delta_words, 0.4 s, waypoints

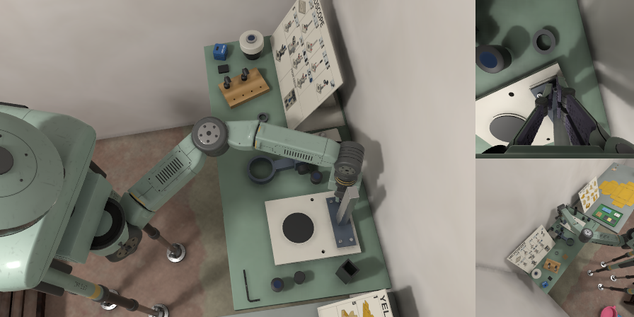R 194 1247 429, 3 100 -8, 95 -5 -30, 5. Base. Camera 1295, -9 90 42, 100 10 0

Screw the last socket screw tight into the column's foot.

R left 1 cw 27 tipright 2 open 11 B500500500
